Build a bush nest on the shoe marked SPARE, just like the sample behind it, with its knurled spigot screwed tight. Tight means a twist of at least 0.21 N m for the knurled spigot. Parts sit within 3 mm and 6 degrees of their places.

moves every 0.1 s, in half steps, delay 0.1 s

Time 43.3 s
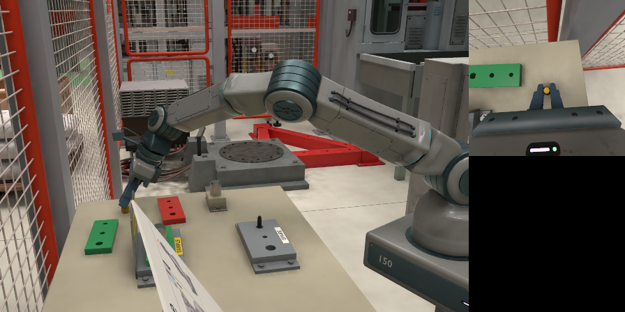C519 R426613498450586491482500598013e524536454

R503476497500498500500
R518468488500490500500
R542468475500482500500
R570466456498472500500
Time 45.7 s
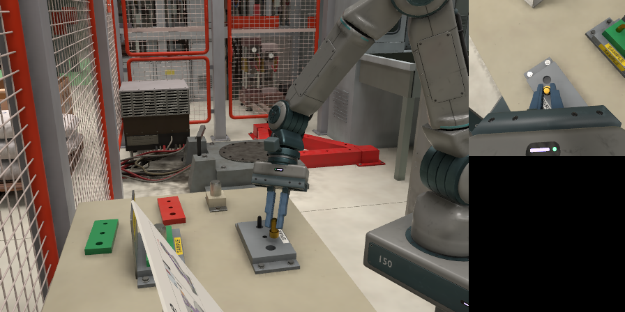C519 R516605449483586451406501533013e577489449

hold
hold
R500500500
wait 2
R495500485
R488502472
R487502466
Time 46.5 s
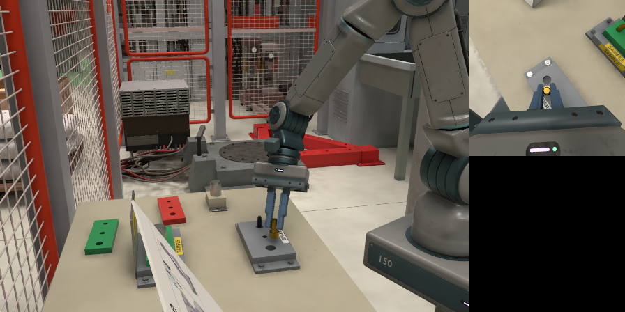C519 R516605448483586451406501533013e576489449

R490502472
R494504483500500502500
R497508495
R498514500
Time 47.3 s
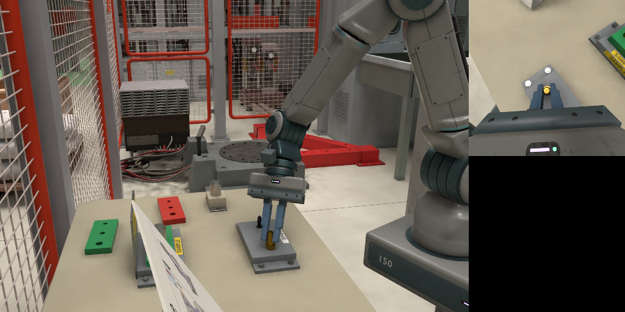C519 R513610442483586451406500533013e572491446

R500504500
hold
hold
R500502500500500500520
hold
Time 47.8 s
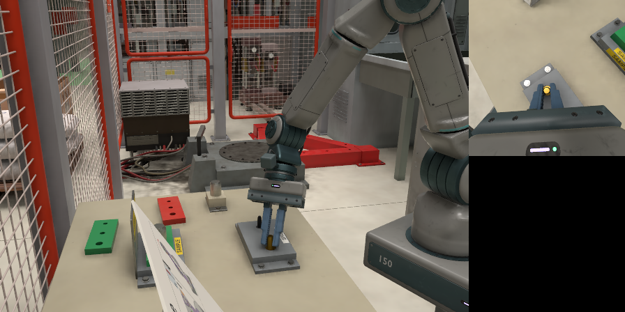C519 R513611442483586452406500533013e571491445

hold
hold
hold
hold
R500484500
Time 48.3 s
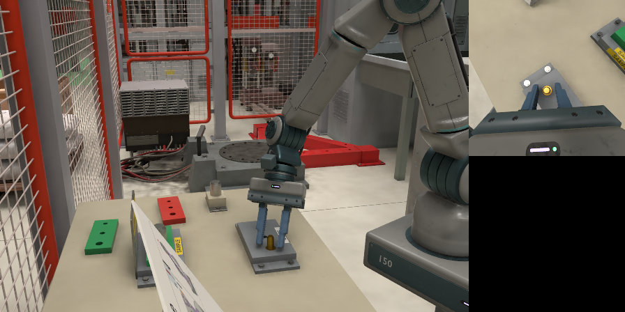C519 R513612442483586452406500533033e571491445

R500470500
R496456499500496500500
R486454493500492498500
R461454480502482500500
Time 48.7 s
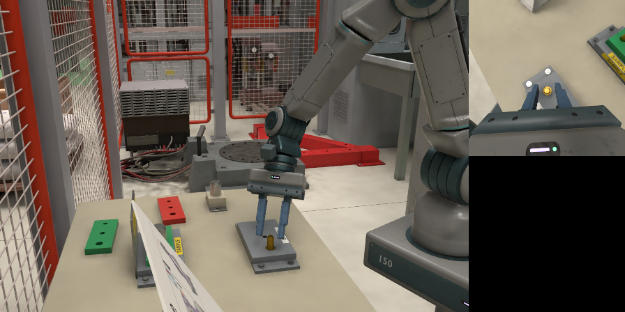C519 R513605442483586451405500532033e575490446

R441460466502476500500
R439466456500474500500
R452470457500480500500
R470476467500486500500
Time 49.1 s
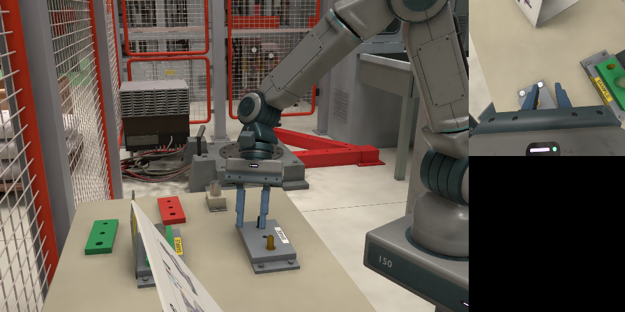C519 R502598435492586450401500517033e573491444

R483484477500492500500
hold
R499496496
hold
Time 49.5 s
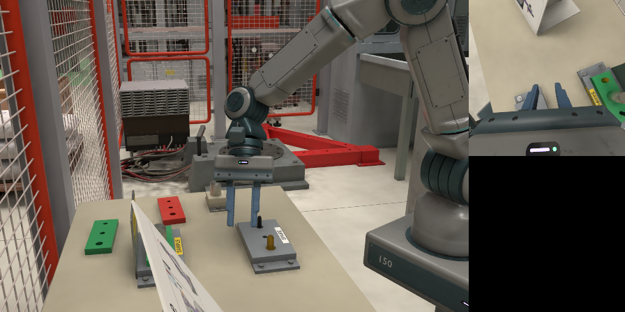C519 R499595431494586450401500512033e571492442

hold
hold
B502500496
B506500485
B513500468
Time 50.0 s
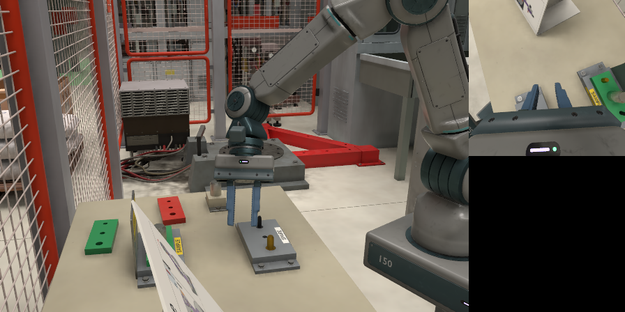C519 R499595432494586450401500512033e571492442

R498502500 B519499450
R498502502 B525499436
R498500502 B528498427
R498500502 B530498424
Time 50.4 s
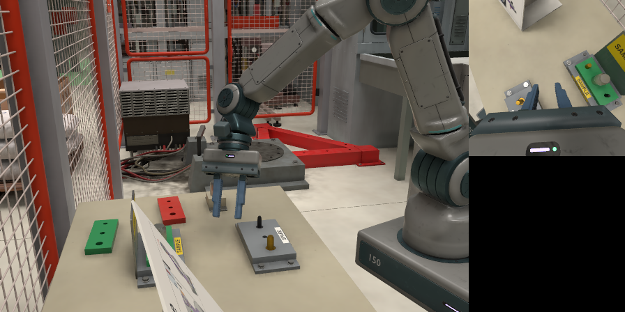C519 R490595443488586451403500524033e563492445

B529498424
B527498431
B524498440
B519499454
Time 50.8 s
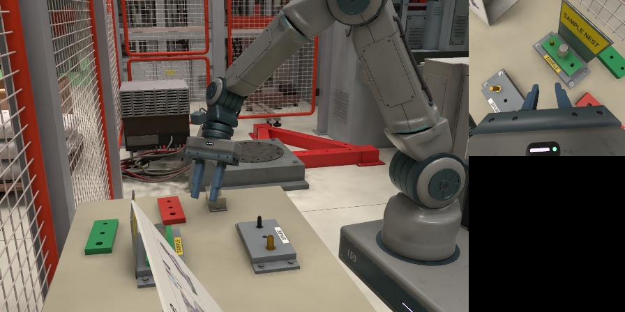C519 R478595465478586454410500543033e550492452

B512499471
R502498498
R501498496
hold
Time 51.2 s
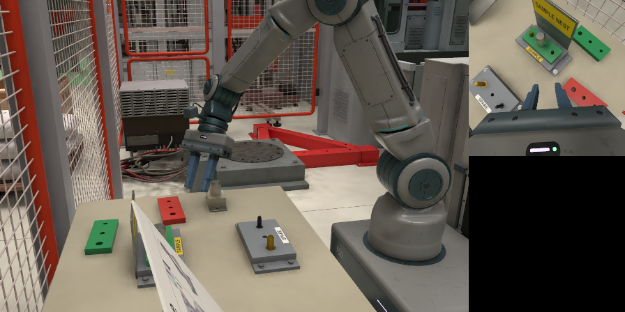C519 R474595476474586457415500552033e544492456

hold
hold
hold
R485500499500492500500
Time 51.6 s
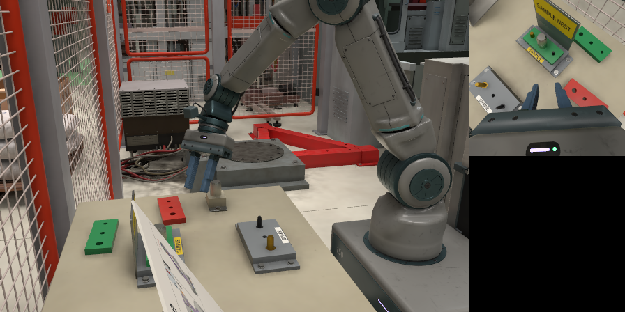C519 R474595475474586457414500552033e544492455

R465500499500480500515
R431504501502466500500
R402504501502454500520
R378506496500448500500
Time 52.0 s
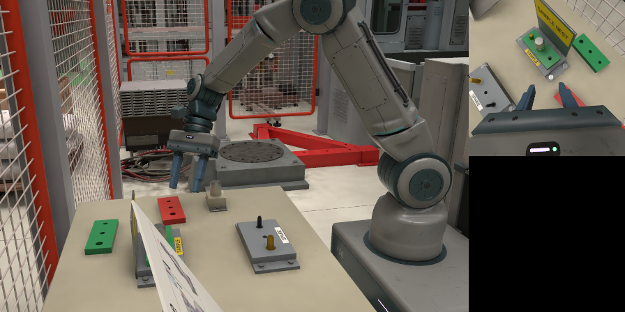C519 R465595475482587454407500537062e537496456

R371508491500448500518
R372512485500454500500
R375514478500462502500
R386520463500470502500
